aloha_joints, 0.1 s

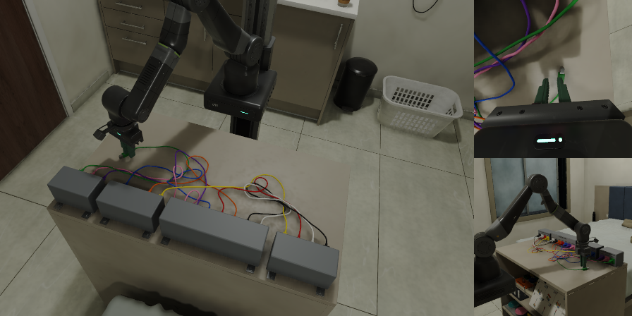R joints 18 52 78 -3 50 0, 567 -243 877, -1 -4 -100, -28 -96 4, 16. Torso joints 487. Base. Camera 1232 287 1739, -66 -15 -74, -30 95 7
[0.316, 0.916, 1.357, -0.052, 0.866, 0.005, 0.15, 0.487, 0.000, 0.000, 0.000]

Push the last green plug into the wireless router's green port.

[0.319, 0.899, 1.382, -0.049, 0.828, 0.018, 0.15, 0.488, 0.000, 0.000, 0.000]
